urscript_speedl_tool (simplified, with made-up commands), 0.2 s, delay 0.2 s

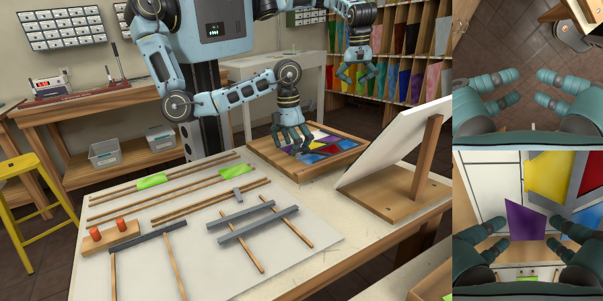R 150 339 662, 2 100 -4, 40 -4 -91, 55, tips 19 -35 118, 19 36 119, -19 36 119, -19 -35 118. L 427 232 883, 0 100 0, -94 0 35, 20, tips 19 18 109, 19 -18 109, -19 -18 109, -19 18 109. Base. Camera 1211, -6 43 90, 99 13 0

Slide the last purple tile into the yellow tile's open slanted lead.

right: speedl(in_tool([0.013, 0.021, -0.003, -0.08, 0.02, -0.01]), a=5)
right: rq_move(125)
right: set_thumb([0.000, 0.000, 0.000])
right: set_index([0.000, 0.000, 0.000])
right: set_middle([0.000, 0.000, 0.000])
right: set_ring([0.000, 0.000, 0.000])
left: speedl(in_tool([0.000, 0.000, 0.000, 0.00, 0.00, 0.00]), a=5)
left: rq_move(210)
left: set_thumb([0.000, 0.000, 0.000])
left: set_index([0.000, 0.000, 0.000])
left: set_middle([0.000, 0.000, 0.000])
left: set_ring([0.000, 0.000, 0.000])
set_base([0.000, 0.000, 0.00])
